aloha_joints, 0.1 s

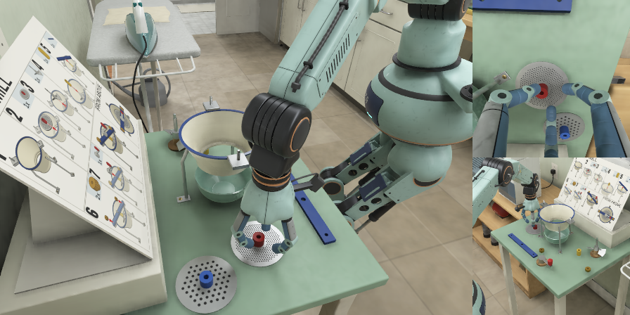R joints -53 64 57 -8 54 -27, 367 529 780, -1 -1 -100, 10 100 -1, 40, tips 0 -28 146, 25 14 147, -24 14 147. Torso joints 266. Camera 392 900 1263, 7 -78 -62, -99 -10 2
[-0.920, 1.121, 1.002, -0.143, 0.945, -0.474, 0.28, 0.000, -0.028, 0.146, 0.025, 0.014, 0.147, -0.024, 0.014, 0.147, 0.266]

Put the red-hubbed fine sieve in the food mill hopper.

[-0.906, 1.122, 1.032, -0.145, 0.905, -0.484, 0.23, 0.000, -0.024, 0.146, 0.020, 0.011, 0.146, -0.019, 0.011, 0.146, 0.266]
